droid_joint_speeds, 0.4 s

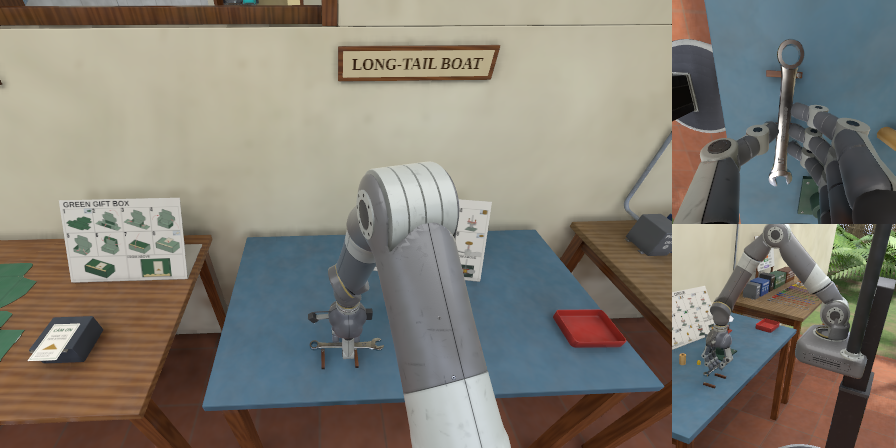R joints -13 40 0 115 -8 28 7, 528 108 83, 0 0 -100, 100 1 0, 12, tips 0 -19 175, 30 17 177, 0 16 178, -30 15 178. Torso joints 807. Base. Camera 26 155 928, 78 -2 -63, -3 -100 0

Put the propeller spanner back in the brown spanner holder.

[-0.10, 0.28, -0.01, -0.10, 0.06, -0.22, 0.14, 1.00, 0.000, 0.000, 0.000, 0.000, 0.000, 0.000, 0.000, 0.000, 0.000, 0.000, 0.000, 0.000, 0.000, 0.000, 0.000, 0.000]
